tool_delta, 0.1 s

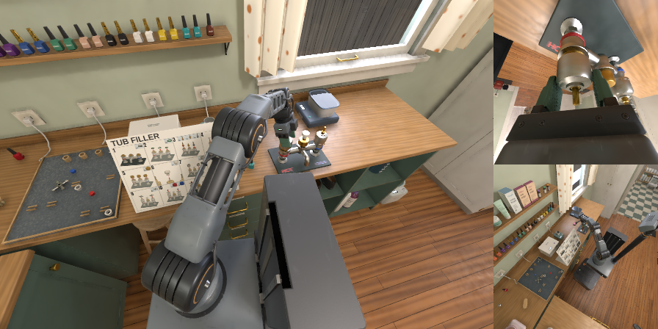R 174 589 595, 31 94 -15, 43 0 90, 52. Base. Head -95 52. Camera 739, 0 79 62, 100 0 0

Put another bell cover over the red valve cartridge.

R504500510500500500490 B500500500 E501500
